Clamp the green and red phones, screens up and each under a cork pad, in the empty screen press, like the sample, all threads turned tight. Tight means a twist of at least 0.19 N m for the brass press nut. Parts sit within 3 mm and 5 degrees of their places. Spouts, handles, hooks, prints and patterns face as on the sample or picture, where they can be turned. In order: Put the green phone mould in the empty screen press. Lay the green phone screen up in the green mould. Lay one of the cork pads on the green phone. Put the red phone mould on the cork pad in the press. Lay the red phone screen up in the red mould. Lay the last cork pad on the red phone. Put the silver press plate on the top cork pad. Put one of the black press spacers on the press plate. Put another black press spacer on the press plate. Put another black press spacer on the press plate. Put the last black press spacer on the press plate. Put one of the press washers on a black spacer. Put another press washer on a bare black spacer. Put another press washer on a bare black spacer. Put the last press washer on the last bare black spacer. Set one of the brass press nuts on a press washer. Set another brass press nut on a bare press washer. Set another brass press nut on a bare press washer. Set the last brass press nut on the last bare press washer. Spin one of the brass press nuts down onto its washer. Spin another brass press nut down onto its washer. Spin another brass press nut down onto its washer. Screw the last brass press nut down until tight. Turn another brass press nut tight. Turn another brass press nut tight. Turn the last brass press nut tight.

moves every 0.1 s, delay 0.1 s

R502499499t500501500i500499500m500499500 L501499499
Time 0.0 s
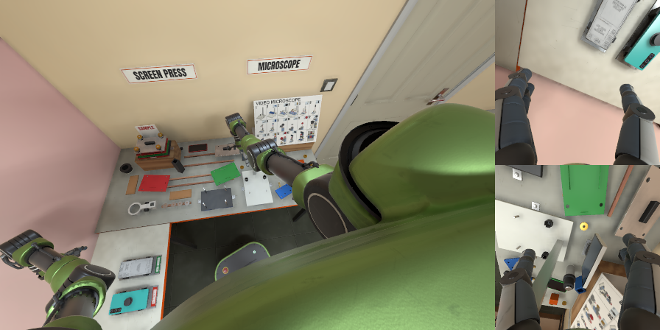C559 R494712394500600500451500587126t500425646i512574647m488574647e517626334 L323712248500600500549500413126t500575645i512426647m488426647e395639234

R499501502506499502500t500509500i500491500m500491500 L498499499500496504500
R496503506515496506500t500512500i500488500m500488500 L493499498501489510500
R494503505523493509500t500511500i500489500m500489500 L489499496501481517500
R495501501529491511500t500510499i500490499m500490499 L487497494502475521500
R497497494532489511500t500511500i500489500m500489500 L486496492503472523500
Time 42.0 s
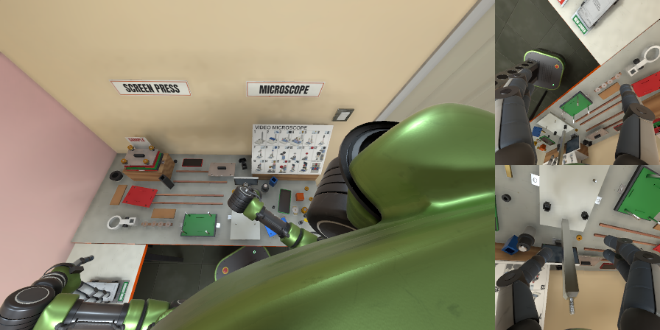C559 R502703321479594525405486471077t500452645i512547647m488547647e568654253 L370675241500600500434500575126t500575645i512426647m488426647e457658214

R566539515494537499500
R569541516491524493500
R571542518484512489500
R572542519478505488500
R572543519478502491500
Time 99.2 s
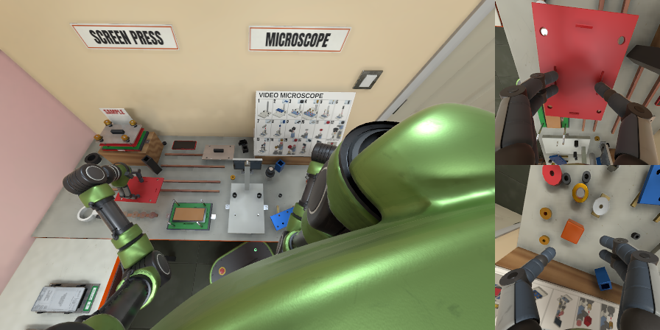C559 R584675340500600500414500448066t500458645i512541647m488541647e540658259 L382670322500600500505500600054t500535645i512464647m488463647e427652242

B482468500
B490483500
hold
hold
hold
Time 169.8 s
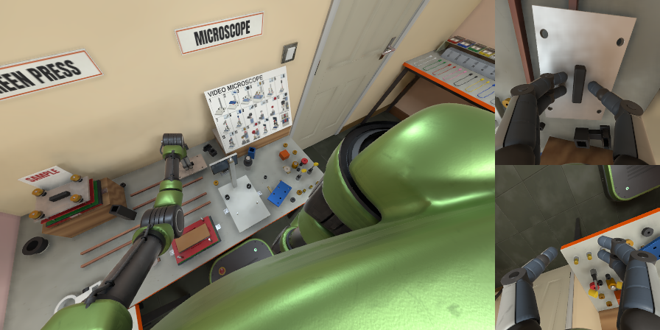C559 R607676323500600500402500481060t500461645i512538647m488538647e539658262 L419698369507599486453516587030t500524645i512477646m488477646e438635276

Lt500495500i500504500
Lt500495500i500504500m500504500
Lt500495500i500504500m500504500
Lt500495500i500504500
Lt500499500i500504500m500504500
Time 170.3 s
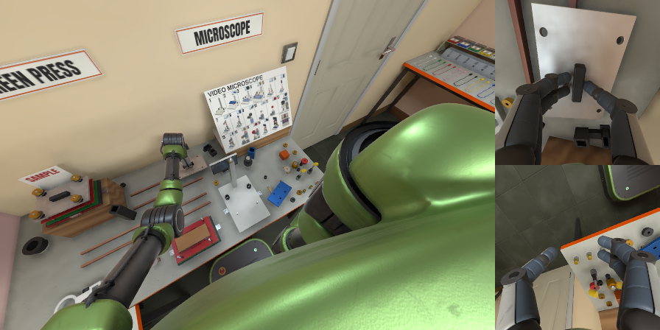C559 R607676323500600500402500481060t500461645i512538647m488538647e539658262 L419698369507599486453516587017t500517646i512483646m488483646e438635277

Lt500501500i500504501m500504501
Li500504500m500504500
Li500500499m500505500
L499498498i500499500m500506500
L499497499t500494498i500504499m500503499
L499493499t500483492i500513495m500511495
L500490499t500473486i500521491m500518490
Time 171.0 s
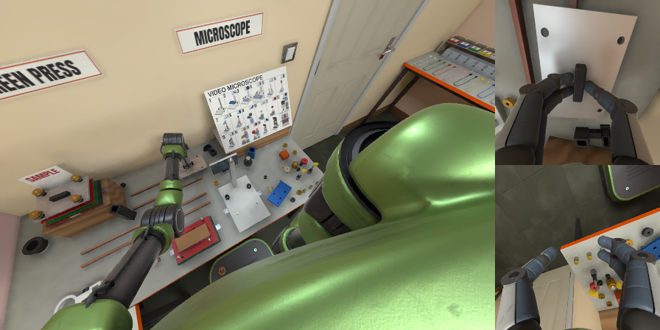C559 R607676323500600500402500481060t500461645i512538647m488538647e539658262 L419697369507599486453516587013t500517646i512487646m488488647e438635276

L500489499t500471484i500522489m500521489
Lt500473486
Lt500474486
L500494499
hold
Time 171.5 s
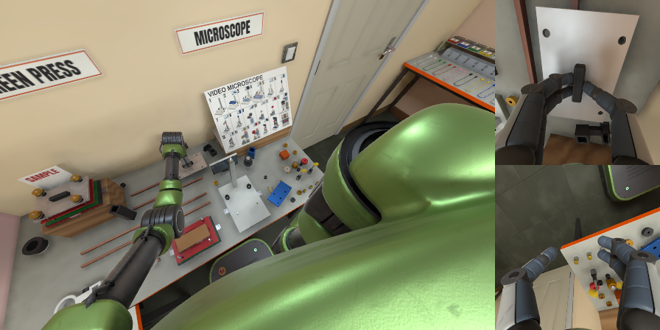C559 R607676323500600500402500481060t500461645i512538647m488538647e539658262 L419695369507599486453516587009t500515644i512488646m488488646e438635276

hold
L503488491502500500500
L506480481503500501500
L512475464506500503500
L516473451507499504500
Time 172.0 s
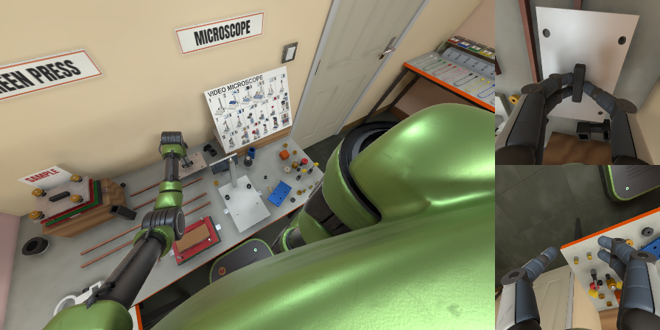C559 R607676323500600500402500481060t500461645i512538647m488538647e539658262 L420693367507599487453515587009t500515644i512488646m488488646e438637273

L519475443508499505500
L519476443508499504500
L517480451507500503500
L513484461505500502500
L508489475t500475487i500523489m500522489
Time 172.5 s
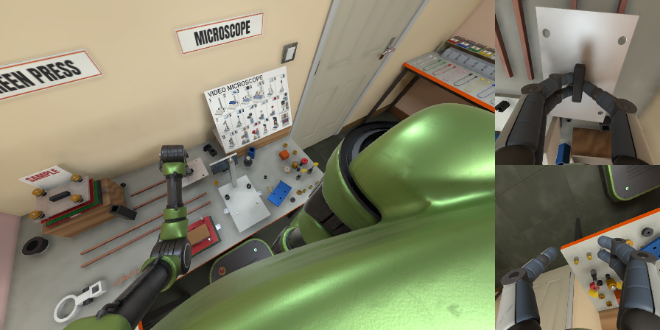C559 R607676323500600500402500481060t500461645i512538647m488538647e539658262 L427684349501600498451503587009t500515644i512488646m488488646e444651252

L504494486501500501500
hold
hold
hold
hold
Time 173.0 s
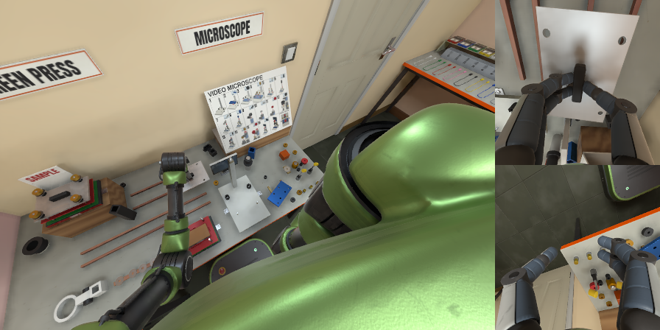C559 R607676323500600500402500481060t500461645i512538647m488538647e539658262 L429682343500600500451500587009t500515644i512488646m488488646e445654245

R500494498e500495500 L500492499e500494502
R500486498e500487500 L500484499e500486502
R500476498e501479501 L500474499e500478502
R500469499e502474502 L500467499e500473503
R500466499e502472502 L500465498e500471503
R500468499e501471501 L500467498e500470502
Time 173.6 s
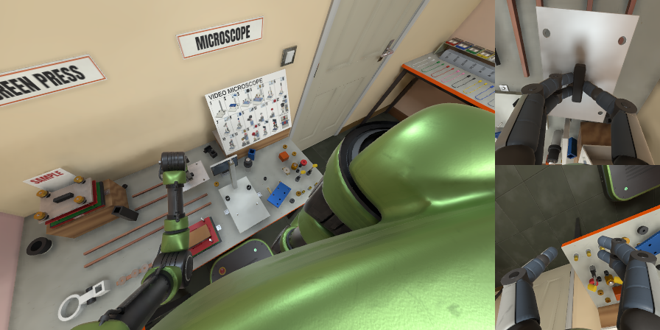C559 R607675323500600500402500481060t500461645i512538647m488538647e539657263 L429681343500600500451500587009t500515644i512488646m488488646e445652246

R500474499e499470499 L500473498e500471500
R500483499e498477498 L500482499e500478499
hold
hold
hold
